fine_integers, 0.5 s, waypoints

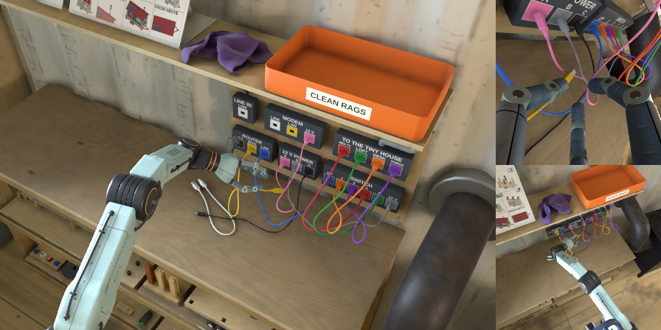R 735 -25 163, 45 -79 -42, -75 -59 30, 29, tips 0 -22 147, 19 11 147, -20 11 147. Base. Camera -225 -570 1298, 61 38 -70, 52 -85 0
73479,-2472,16343,20545,-7650,10751,2871,0,-2245,14687,1901,1114,14691,-1963,1115,14673,0,0,0

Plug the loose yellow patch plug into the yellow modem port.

75640,-6487,12507,20394,-6575,8970,2848,0,-2193,14684,1907,1122,14687,-1965,1122,14668,10,9,0
